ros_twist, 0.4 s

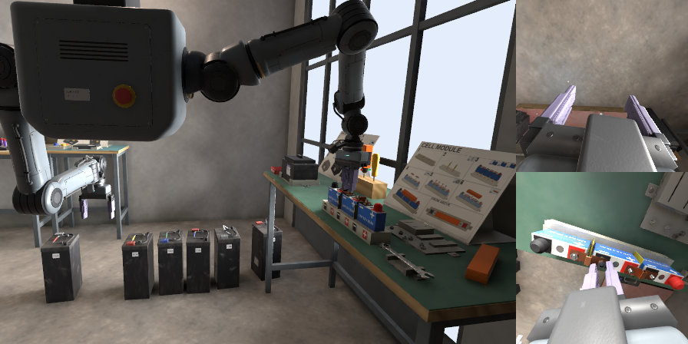R 226 -673 943, 0 0 -100, -81 -59 0, 17. L 455 259 751, 0 0 -100, 0 -100 0, 94. Base. Camera -770 -295 1175, 98 -7 -19, -6 -100 3

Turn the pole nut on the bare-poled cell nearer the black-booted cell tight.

right_twist: {linear: {x: -0.007, y: -0.015, z: 0.000}, angular: {x: 0.00, y: 0.00, z: 2.24}}
right_gripper: {position: 0.016}
left_twist: {linear: {x: 0.000, y: 0.000, z: 0.000}, angular: {x: 0.00, y: 0.00, z: 0.00}}
left_gripper: {position: 0.094}
cmd_vel: {linear: {x: 0.000, y: 0.000}, angular: {z: 0.000}}
